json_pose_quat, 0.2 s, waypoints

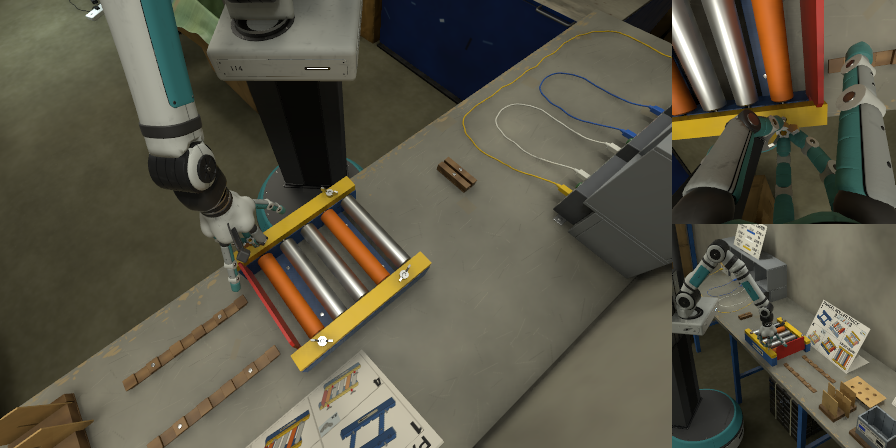R 519 7 123, 2 6 -100, -34 -94 -6, 13, tips 0 -15 146, 99 -32 141, 8 12 146, -9 11 146, -89 -29 145. Camera 759 256 721, -43 -10 -90, -9 99 -7
{"arm": {"position": [0.519, 0.007, 0.123], "rotation": [0.032, -0.985, 0.172, -0.007], "gripper": 0.013, "thumb": [0.000, -0.015, 0.146], "index": [0.099, -0.032, 0.141], "middle": [0.008, 0.012, 0.146], "ring": [-0.009, 0.011, 0.146], "little": [-0.089, -0.029, 0.145]}}

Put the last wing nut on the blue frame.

{"arm": {"position": [0.518, 0.009, 0.111], "gripper": 0.000, "thumb": [0.000, -0.006, 0.141], "middle": [0.005, 0.006, 0.142], "ring": [-0.005, 0.004, 0.141], "little": [-0.090, -0.029, 0.145]}}
